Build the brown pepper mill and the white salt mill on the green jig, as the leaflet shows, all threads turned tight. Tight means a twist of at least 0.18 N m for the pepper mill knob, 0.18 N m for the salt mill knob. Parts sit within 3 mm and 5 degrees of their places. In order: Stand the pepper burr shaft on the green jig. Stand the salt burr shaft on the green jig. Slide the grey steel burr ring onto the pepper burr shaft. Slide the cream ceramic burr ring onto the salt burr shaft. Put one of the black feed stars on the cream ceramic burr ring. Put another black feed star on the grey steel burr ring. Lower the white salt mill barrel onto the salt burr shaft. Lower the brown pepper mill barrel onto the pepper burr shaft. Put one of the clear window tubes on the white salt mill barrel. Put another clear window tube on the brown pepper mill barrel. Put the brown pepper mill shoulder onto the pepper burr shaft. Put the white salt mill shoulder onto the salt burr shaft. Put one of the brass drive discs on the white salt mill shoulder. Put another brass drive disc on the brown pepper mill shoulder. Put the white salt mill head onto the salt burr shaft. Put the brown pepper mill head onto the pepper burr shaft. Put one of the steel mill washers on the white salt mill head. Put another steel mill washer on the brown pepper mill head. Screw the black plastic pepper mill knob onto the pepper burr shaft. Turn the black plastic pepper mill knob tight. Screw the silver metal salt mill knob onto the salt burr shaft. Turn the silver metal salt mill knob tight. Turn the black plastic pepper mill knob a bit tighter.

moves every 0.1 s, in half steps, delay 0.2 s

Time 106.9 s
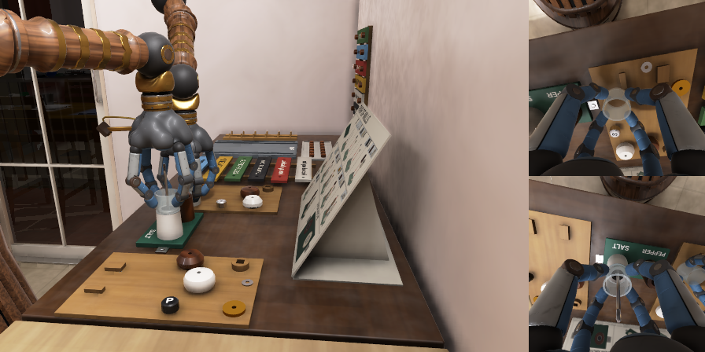C517 R448568445501600500566500575050t500467679i534500679m500536679r465500678e391483359 L451584495500600500452500588047t500533680i534500680m500466680r466500680e427455578

R497414499i505500500m500504500r496500501e523468487 Lt500491495i489500494m500513493r513500494
R497414499 Lt500488495i485500493m500518492r517500493
R501426497 L499496498i485500493m500517493
R510452479501496502500 L499484498
R522478457501494502500 L498468497
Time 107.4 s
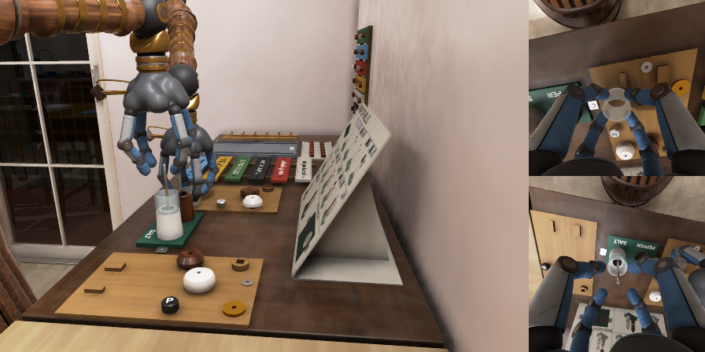C517 R448548445501600500566499575062t500459679i541500678m500541679r460500679e394477356 L451584495500600500452500588045t500532679i532500679m500467679r467500679e427455578

R535504434498494501500 L497444492500498500500
R543524419498492501500e491480468 L497420485500496500500e514458507
R541542420500490500500e487486473 L499406477500496500500e520450501
R538556427502490499500e486498483 L499400469500496500500e521450496
R531572441499492498500e488510496 L497400463500496500500e524452489
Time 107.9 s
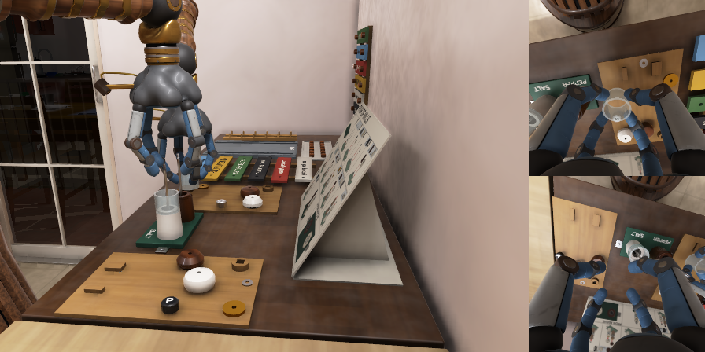C517 R457548430500600500561500579062t500459679i541500678m500541679r460500679e393472349 L451569493500600500450500587045t500532679i532500679m500467679r467500679e428449581

R524584453499492498500e493516507 L498400456501496502500e526454481
R515588468499492498500e494522516 L498404449501496502500e526460471
R510586479499492498500e497524521 L498416442500496500500e527466461
R502570492501492497500e500522522 L499444436500496500500e526482449
R501546497 L498474435e523502444
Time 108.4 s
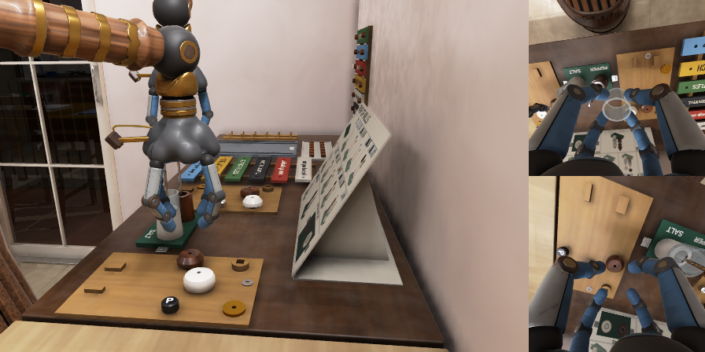C517 R465570416500600500554500584062t500459679i541500678m500541679r460500679e389474347 L451542481501600500447500585045t500532679i532500679m500467679r467500679e434435578

R498522501499498498500 L498504449498498501500e514518452
R497506502 L498522468500496500500e507524464
L497518485500498500500e505514478
hold
hold
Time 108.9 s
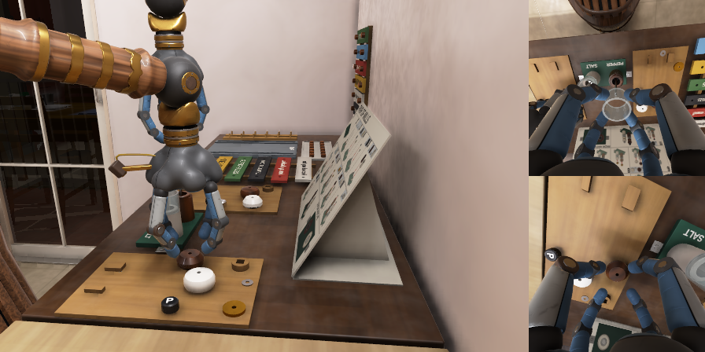C517 R465579415500600500552500586062t500459679i541500678m500541679r460500679e389477351 L451540468500600500444500583045t500532679i532500679m500467679r467500679e439435566

hold
hold
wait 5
R499498503
hold
hold
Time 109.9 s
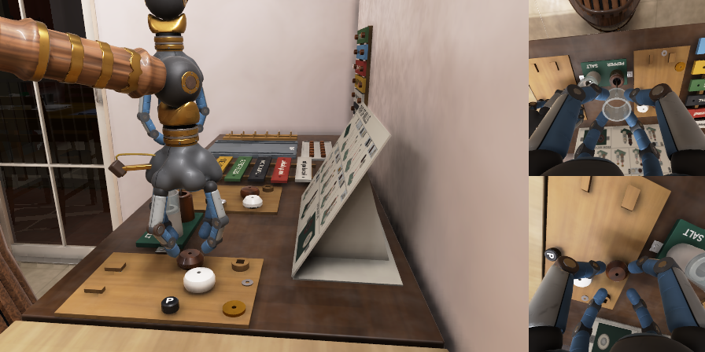C517 R465579415500600500552500586062t500459679i541500678m500541679r460500679e389477350 L451541468500600500445500583045t500532679i532500679m500467679r467500679e440435565

hold
R497512502 L497512502
R497526502 L497530502
R497532502 L498552501
R498532501 L498568501
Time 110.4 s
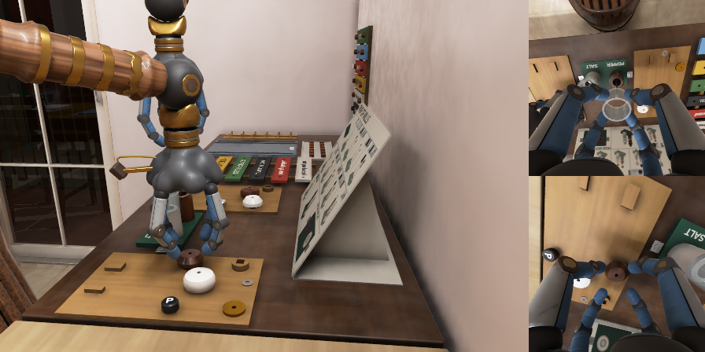C517 R465581416500600500552500586062t500459679i541500678m500541679r460500679e389478351 L451543468500600500445500583045t500532679i532500679m500467679r467500679e439436565

R498524501 L498576501e492542481
R498514501 L498578501e492540481
L497564499e492536484
R497500499 L496548501
L498530501
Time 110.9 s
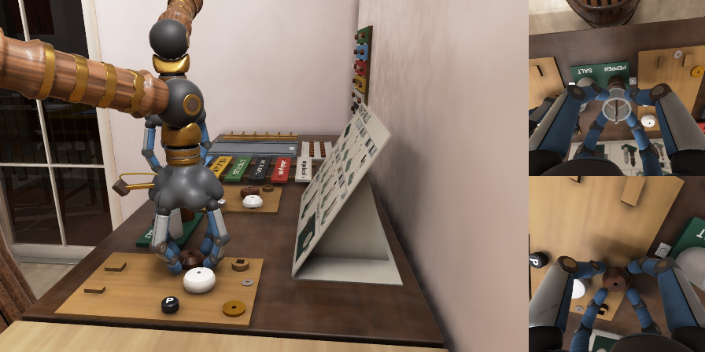C517 R465588416500600500552500586062t500459679i541500678m500541679r460500679e388481354 L451562468499600500445499583045t500532679i532500679m500467679r467500679e437447562

L497518502
hold
L498500501
L498500501
hold
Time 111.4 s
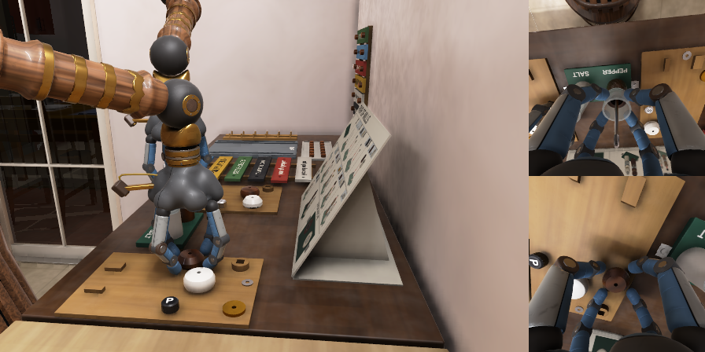C517 R465588416500600500552500586062t500459679i541500678m500541679r460500679e388481354 L451569468500600500445500583045t500532679i532500679m500467679r467500679e436452560

Rt500503500i498500501m500496500r503500500 Lt500492496i489501495m500512495r512499495
Rt500505500i496500501m500494500r505500500 Lt500497499i496500499m500504499r504500499
R498496501t500505500i496500500r505500500 L498498501t500501500i501500500m500499500r499500500
Rt500505500i494500500m500494500r506500500 L498496501t500501500i501500500m500499500r499500500
Rt500505500i494500500m500494500r505500500 L498494501t500502500i502500500m500498500r498500500
Rt500505500i495500500m500494500r506500500 L498478501t500502500i502500500m500498500r498500500
Rt500499500i494500500m500499500r501500500 L498456501t500506500i505500500m500495500r495500500
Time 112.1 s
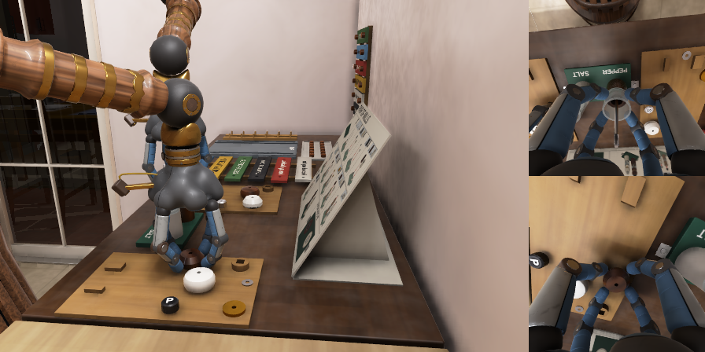C517 R465587416500600500552500586051t500465679i537500679m500535679r465500679e388481354 L451568468500600500445500583048t500533679i534500679m500466680r466500679e436451560

Rt500503499i495500498m500494498r505500498 L498428501t500506500i506500500m500494500r494500500e512460511
Rt500507496i490500495m500489494r510500495 L498408501e515448512
Rt500511495i486500493m500484492r516500493 L500408500500504500500e513446513
R498496501t500511495i485500493m500484492 L505418504500510500500e511452510
R498486501m499485493r515500493 L520442513501520502500e508458512
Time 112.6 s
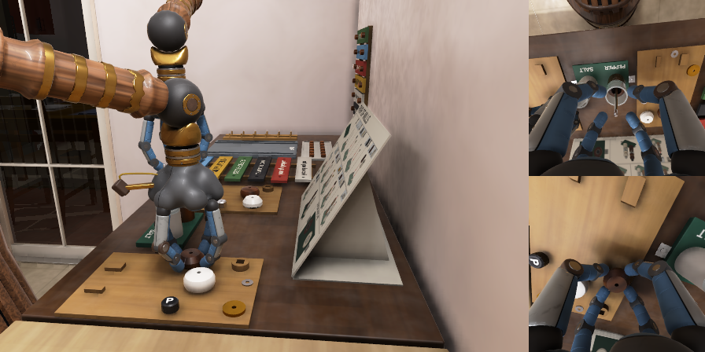C517 R465587416500600500552500586046t500467679i533500679m500532679r467500679e388481354 L451554468500600500445500583061t500540679i539500679m500460680r460500679e438443564

R498470501 L539468522501530502500e505466508
R497444507500504500500 L552496528500534500500e503478508
R494420513500506500500 L553518530500536500500
R491406523500506500500e515470483 L553530530500538500500
R488400529501506502500e520468487 L550534529500538500500
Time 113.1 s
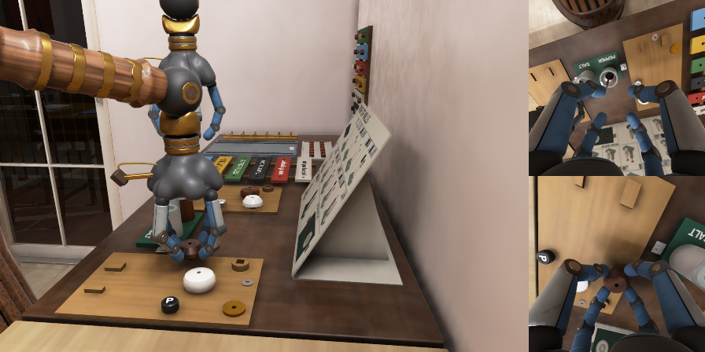C517 R465581416501600500553500585045t500467678i532500679m500531679r468500679e388479352 L459541472500600500464500593062t500540679i540500679m500459680r459500679e440432567

R486402538501506502500e524472496 L546538527500536500500
R486406548500506500500 L544542526499536498500
R483412559500506500500 L544542526499536498500
R480420568499506503500 L543544525501538497500
R476432580499506503500 L541546523501538497500e502522477
